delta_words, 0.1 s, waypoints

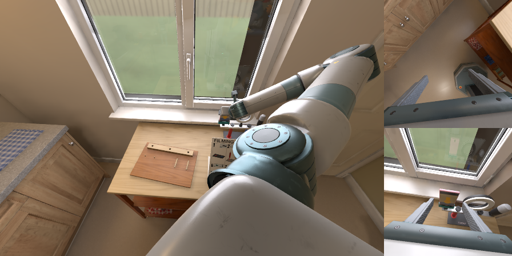R 225 580 670, 5 70 71, 100 0 -7, 90. L -528 614 -81, 0 100 0, 63 0 78, 128. Base. Head -51 47. Camera 1673, 0 73 69, 100 0 0

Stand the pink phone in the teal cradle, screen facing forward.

R left 2 up 44 near 34 open 1 L down 1 tipaway 0 B500500500 E504501
